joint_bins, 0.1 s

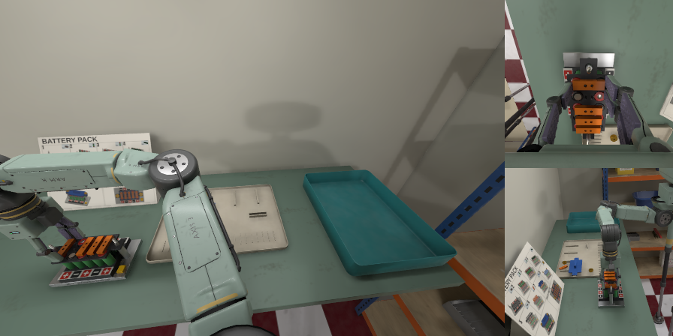R joints -13 105 -90 79 -76 93 4, 570 476 108, 0 0 -100, 100 -1 0, 54. Torso joints 616. Base. Camera 243 -11 562, 81 -10 -58, -12 -99 0

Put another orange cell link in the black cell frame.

128 128 128 128 128 128 128 133 128 128 128 128
